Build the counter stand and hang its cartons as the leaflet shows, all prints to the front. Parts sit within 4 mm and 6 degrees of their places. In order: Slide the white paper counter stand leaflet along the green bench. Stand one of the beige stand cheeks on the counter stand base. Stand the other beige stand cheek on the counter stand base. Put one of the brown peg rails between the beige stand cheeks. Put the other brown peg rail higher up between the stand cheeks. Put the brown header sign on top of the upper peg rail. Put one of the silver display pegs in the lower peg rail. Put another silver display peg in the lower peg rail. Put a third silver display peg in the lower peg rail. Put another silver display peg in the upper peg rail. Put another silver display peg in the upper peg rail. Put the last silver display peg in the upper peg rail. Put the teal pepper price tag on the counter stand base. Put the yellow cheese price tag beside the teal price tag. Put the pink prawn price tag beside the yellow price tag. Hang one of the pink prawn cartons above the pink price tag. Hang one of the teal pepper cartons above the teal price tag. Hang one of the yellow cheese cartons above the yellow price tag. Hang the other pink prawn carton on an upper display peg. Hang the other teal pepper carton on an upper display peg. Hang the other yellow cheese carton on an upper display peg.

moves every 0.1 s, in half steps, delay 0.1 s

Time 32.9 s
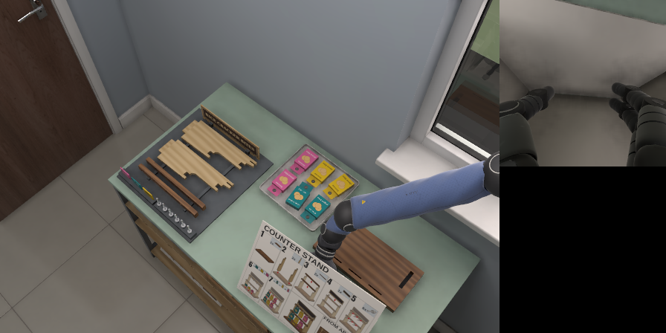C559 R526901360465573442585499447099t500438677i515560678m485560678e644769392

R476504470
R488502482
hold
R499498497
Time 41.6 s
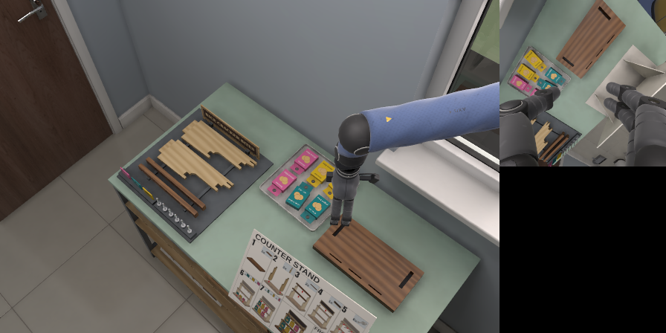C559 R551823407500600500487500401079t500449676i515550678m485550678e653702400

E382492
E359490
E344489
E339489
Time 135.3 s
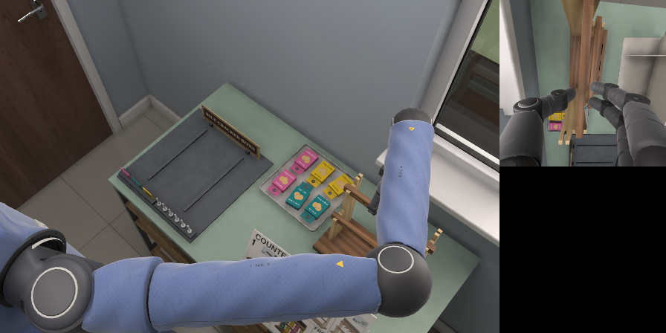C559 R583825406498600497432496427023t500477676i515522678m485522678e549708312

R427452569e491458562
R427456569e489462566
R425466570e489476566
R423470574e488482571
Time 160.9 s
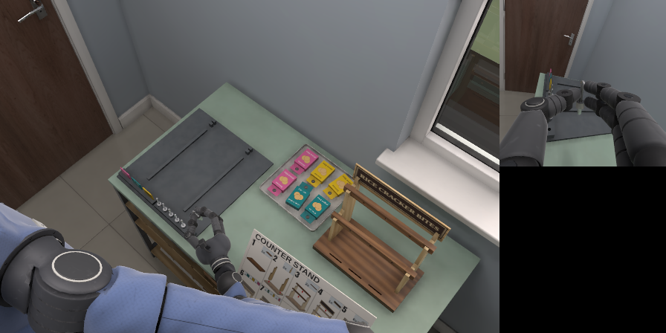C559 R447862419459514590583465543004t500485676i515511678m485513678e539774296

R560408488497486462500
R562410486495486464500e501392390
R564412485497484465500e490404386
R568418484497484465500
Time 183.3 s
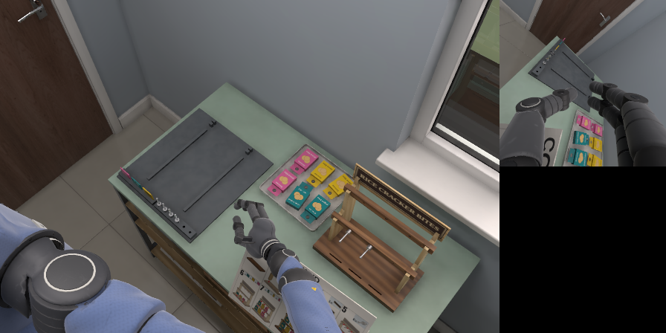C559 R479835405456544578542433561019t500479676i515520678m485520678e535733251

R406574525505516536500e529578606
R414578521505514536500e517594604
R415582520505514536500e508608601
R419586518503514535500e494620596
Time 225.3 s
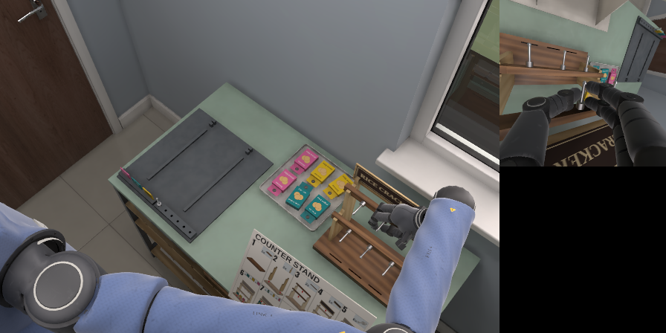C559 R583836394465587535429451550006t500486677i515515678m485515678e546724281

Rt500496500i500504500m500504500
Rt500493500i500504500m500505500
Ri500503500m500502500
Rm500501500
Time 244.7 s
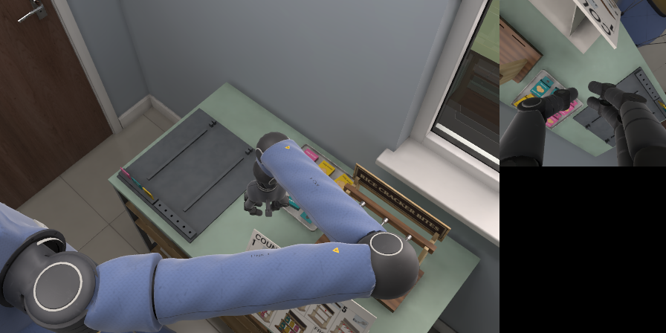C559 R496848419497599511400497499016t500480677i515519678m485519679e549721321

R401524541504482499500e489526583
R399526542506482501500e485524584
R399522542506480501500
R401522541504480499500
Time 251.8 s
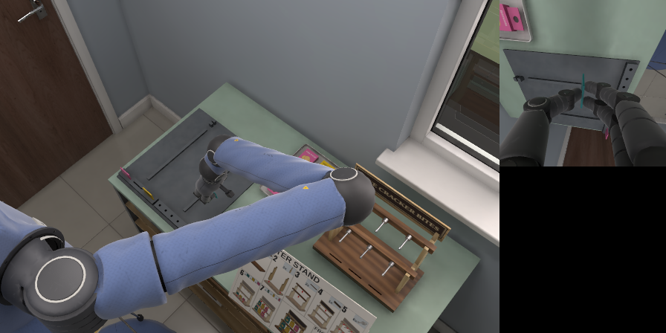C559 R457869446488595528431512429000t500488676i515511678m485510678e540735361

R597482460501500502500e533476393
R596482459e529476394
R595482457e522480399
R594482453502500499500e517486395
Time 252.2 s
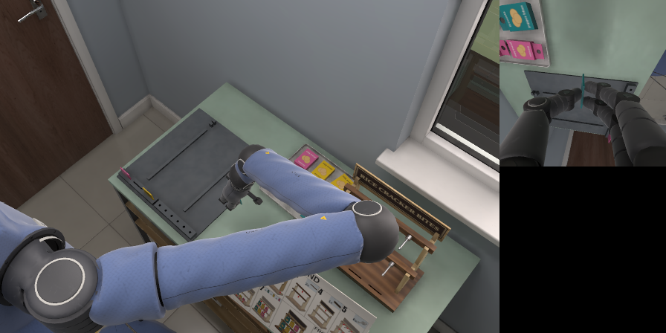C559 R478866438487595528431512429000t500488676i515511678m485510678e546730339

R593482451e514486395
R591482448e511488394
R588482445501500502500e505488396
R587482443e502488399
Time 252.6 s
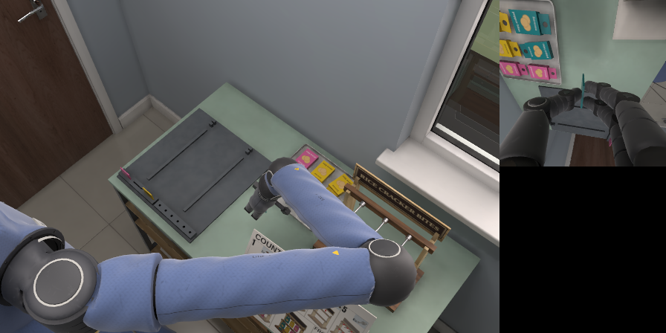C559 R498863427487595529431513429000t500488676i515511678m485510678e549727317

R586480441e499486404
R584482438500500500500e494494408
R582482436e491494407
R584482435502500499500e488498410
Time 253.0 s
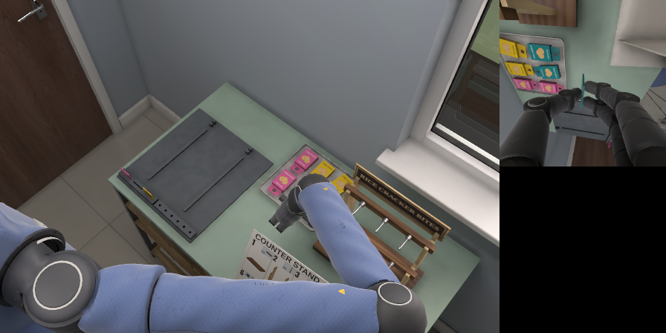C559 R517859414486594530431513429000t500488676i515511678m485510678e549724296

R584482435502500499500e486500414
R583480434e483498420
R584482435500500500500
R582488436
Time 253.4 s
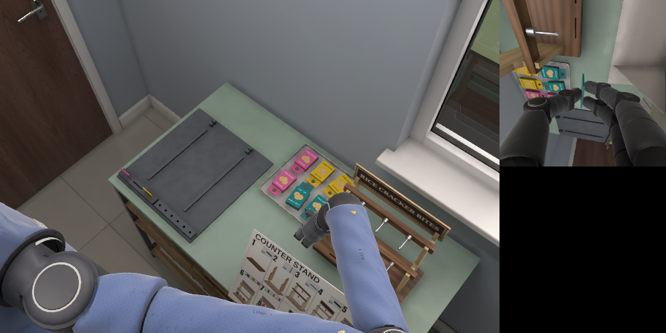C559 R535856400486594531431513429000t500488676i515511678m485510678e545724277

R579500439500500500500
R563534451
R542570466500500500500
R520594483e511518534
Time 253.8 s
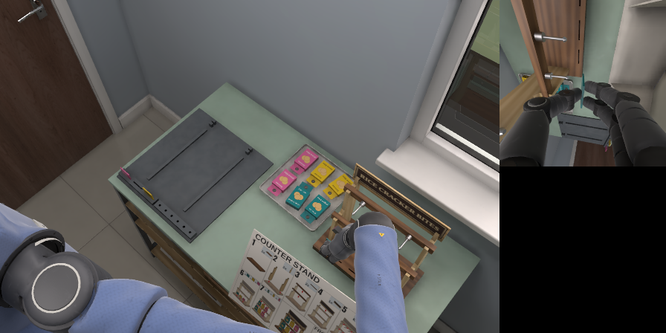C559 R551858387486594531431513429000t500488676i515511678m485510678e542725267

R506600495e514518552
R499594508t500503499i500496498m500497499e515522561
R496580515
R499558526
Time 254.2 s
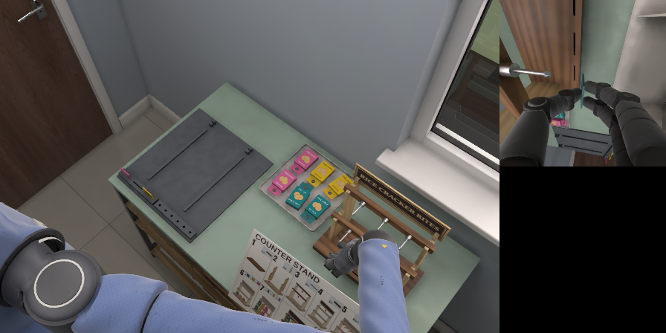C559 R555878386485594531431512428000t500488676i515510678m485510678e545729276

R502536533e505532541
R501524534
R500518527
R501508519
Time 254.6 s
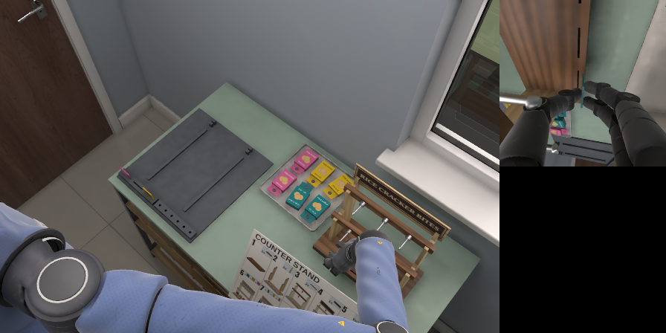C559 R555889392485594531431513429000t500488676i515510678m485510679e547735285

hold
hold
hold
R497496500502500499500
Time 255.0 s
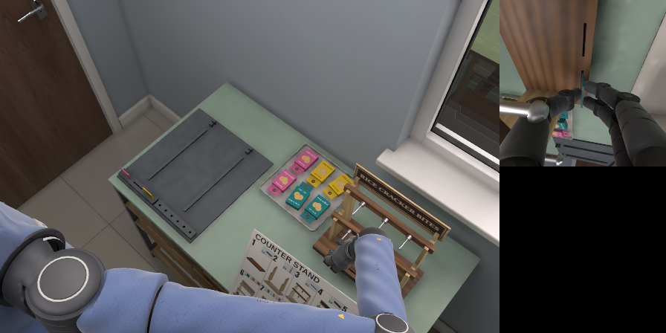C559 R556890394485594531431513429000t500488676i515510678m485510679e547735288

hold
R499496498
R502496499500498500500
R502498499
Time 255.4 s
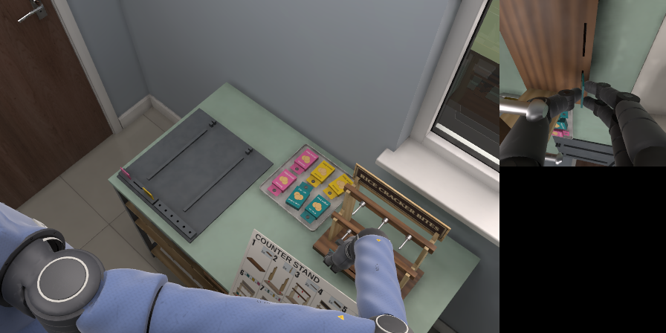C559 R556890394486594532431514429000t500488676i515510678m485510679e547735288

R499502498
R497504500
R497504500
R499502498
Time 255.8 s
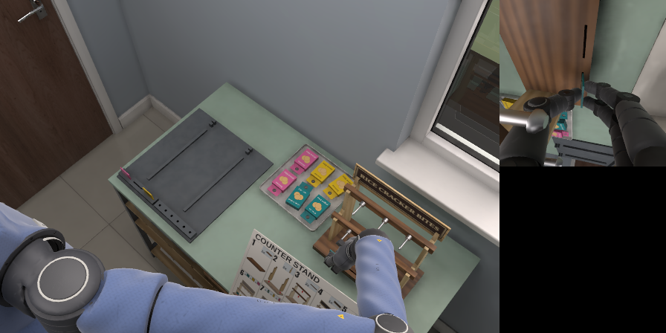C559 R556891394485594532432514428000t500488676i515510678m485510679e547736288

R500500497499500498500
R498500501496500495500
R496502505494502492500
R495504506491502492500
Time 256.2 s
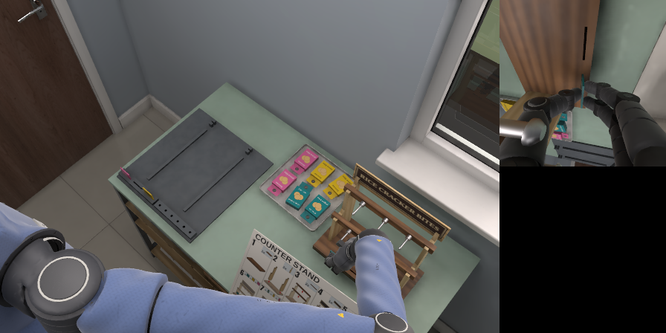C559 R557892394486594531432514428000t500488676i515510678m485510679e547736289

R496504505492500493500
hold
R497498500
hold
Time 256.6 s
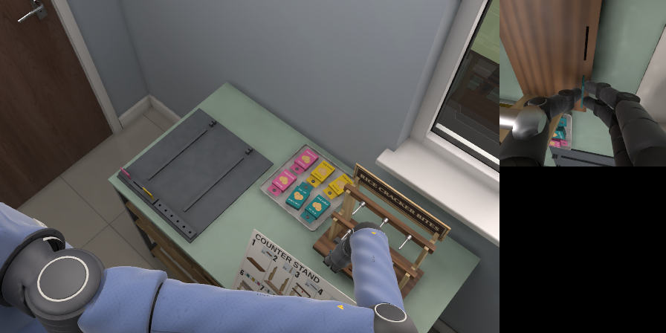C559 R557893395491596526432513428000t500488676i515510678m485510679e548736293

hold
R500504503499502496500
R499510506498502494500
R498514504501500494500
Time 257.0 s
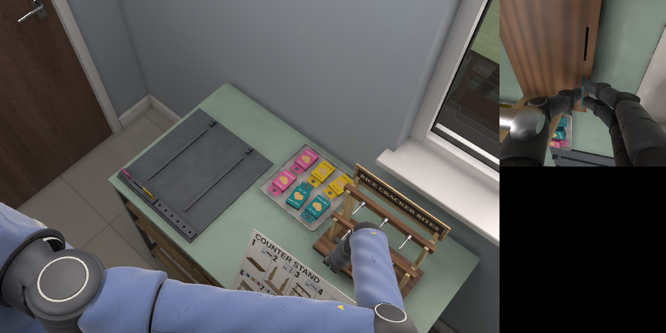C559 R557894395492596526432514428000t500488676i515510678m485510679e548737293

R498512501504500495500
R499506498
hold
hold
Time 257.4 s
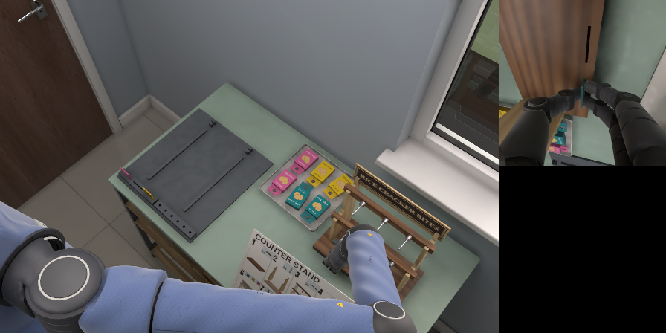C559 R557897396495596527432517428000t500488677i515511678m485510678e548738294

Rt500502499i500498499m500498499
Rt500501500i500499500m500499500
Rt500498500i500501500m500502500
Rt500497500i500503500m500503500
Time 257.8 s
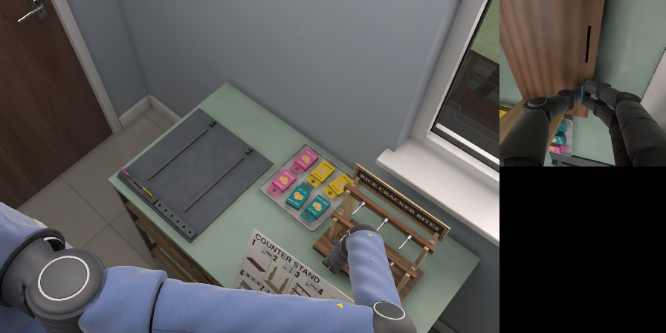C559 R557897396495596527432517428001t500487677i515511678m485510678e548738294

R497498500t500496500i500504500m500505500
Rt500495500i500506500m500507500
Rt500497500m500505500
hold
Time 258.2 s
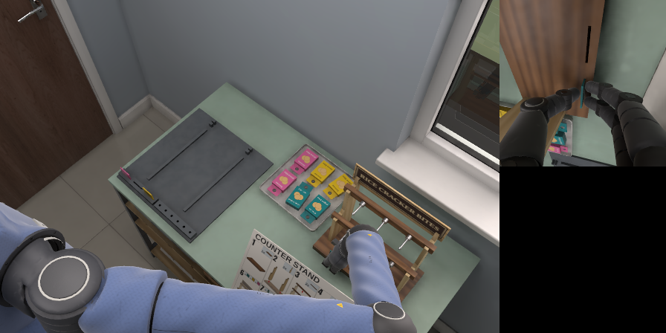C559 R557897396495596527432517428009t500483677i515514678m485515678e548738294

Ri500504501
hold
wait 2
R498480494503500498500t500499500i500504501m500501500
R496462485504500495500i500505501e493502450
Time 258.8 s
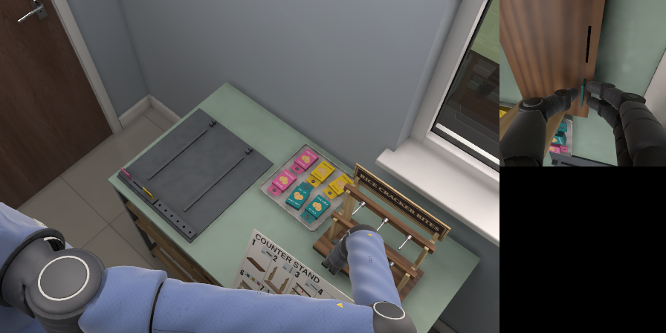C559 R557897396495596527432517428014t500481677i515517678m485518679e548738294

R493446463504500495500i500501500e490492430
R489438441
R489418451i500498500
R491402472
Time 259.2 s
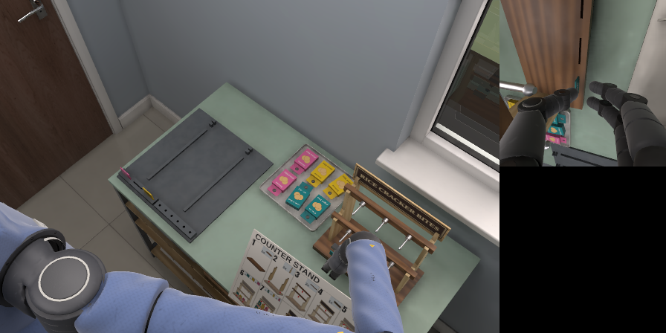C559 R556885387498596529433521429016t500481677i515520679m485519679e545735280

R493392490
R490394500
R476410515
R459434528
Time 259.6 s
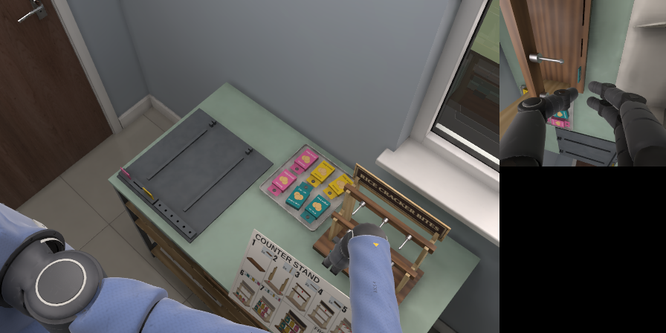C559 R554864385498595530433521429016t500480677i515519679m485519679e542730266

R433468544497500502500e513490538
R414494556
R406508562
R406512557500500503500
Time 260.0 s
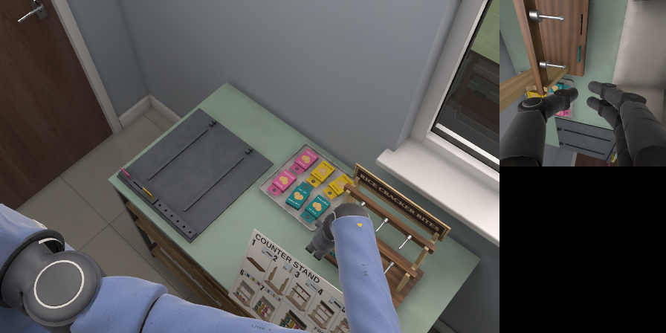C559 R540859395497596529433520429016t500480677i515519679m485519679e544728272

R406510555500500503500e515508574
R406510555e514506582
R406508557
R404510556498500501500
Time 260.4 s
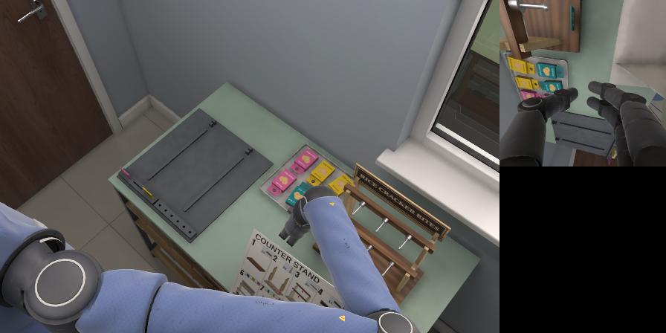C559 R521862408496596528432518429016t500480677i515519679m485519679e547729288

R407510556
R407510556e502518593
R406510555500498503500e499514596
R407508556e494518596
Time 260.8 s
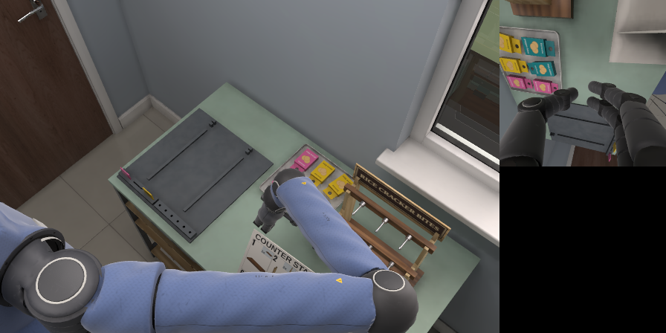C559 R502865420496596527432517429016t500480677i515519679m485519679e549733308

R404510556498500501500e492520600
R403510554e489520600
R404510551e484522599
R403510547500500503500e479522595
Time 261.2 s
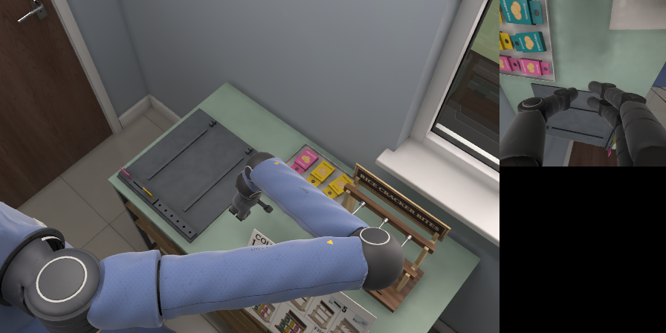C559 R483868432495596527432516428016t500480677i515519679m485519679e548736330

R400508547
R401508544
R398510541500500500500
R397512536498500501500e460524597
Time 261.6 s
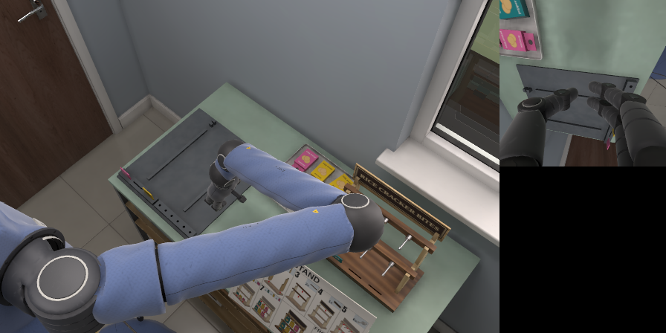C559 R462870442493596526432515428016t500480677i515519679m485519679e542741352

R395510533e456524595
R395510530e452526590
R395512526498500501500e450530587
R395510526e446528585
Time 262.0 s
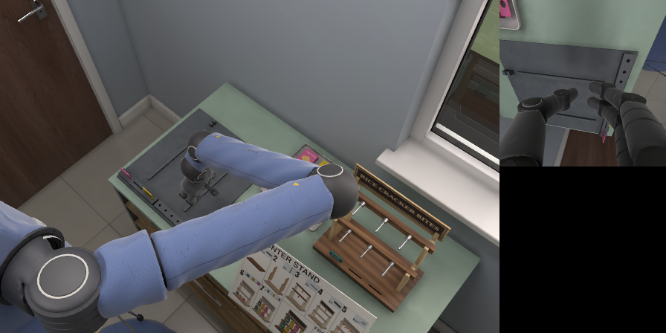C559 R441873450493596525432514428016t500480677i515519679m485519679e533747373

R393510524e442530583
R392508523e438528581
R391510521498500501500e434530579
R395510523e432526576
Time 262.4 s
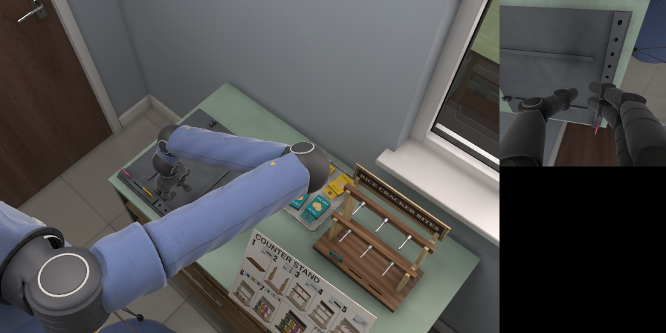C559 R418876455492597525432512428016t500480677i515519679m485519679e520752392

R398514523e430530570
R403520520e432534560
R427538512e447540539
R454550509501500502500e465542516
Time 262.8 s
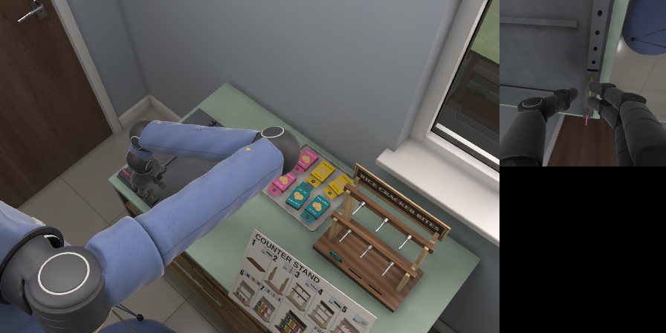C559 R398880460491597524431512428016t500480677i515519679m485519679e504759408

R480550503
R493540500
R499520498500500500500
R497506500
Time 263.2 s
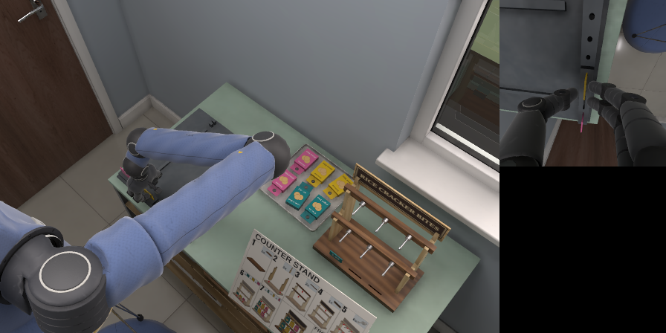C559 R394890461491597524431511428016t500480677i515519679m485519679e499766410

hold
R497498500
hold
hold
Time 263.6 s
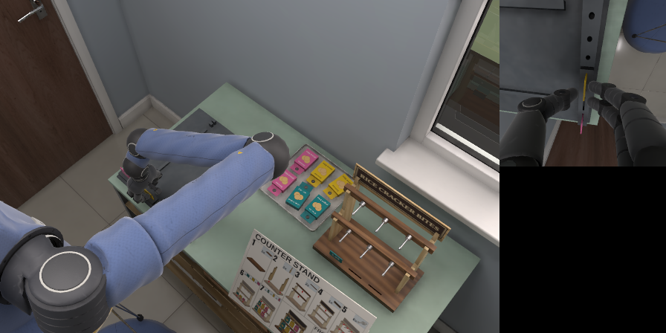C559 R394890461491597524431511428016t500480677i515519679m485519679e498767410

hold
R499498498
hold
hold
hold
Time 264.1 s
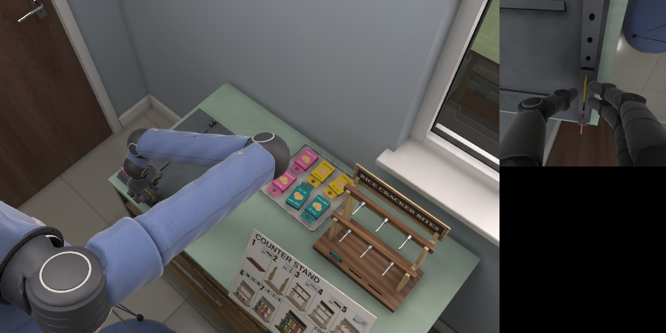C559 R395890461491597524431511428016t500480677i515519679m485519679e499767410

R496510501
R494522502501500502500
R494526502
R496522501
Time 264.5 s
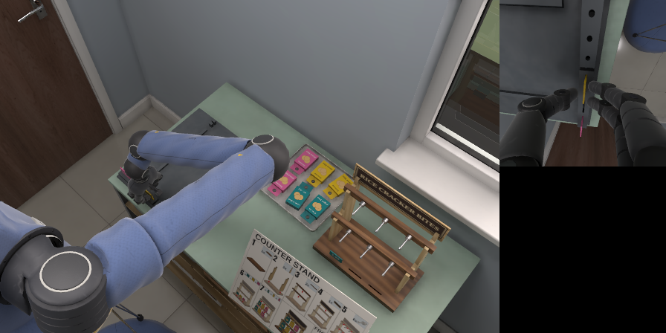C559 R394893461490597524431511428016t500480677i515519679m485519679e498769410

R494514499
hold
hold
hold
Rt500506500i500494500m500494500
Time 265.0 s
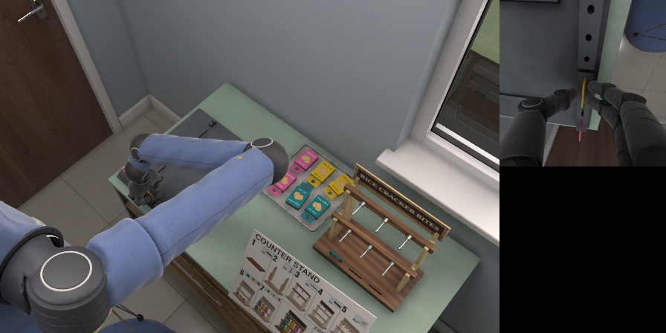C559 R394896461490596524431511428016t500480677i515519679m485519679e498771409

hold
Rt500506499i500493499m500494499
Rt500506499i500493499m500494499
Rt500505500i500494500m500494500
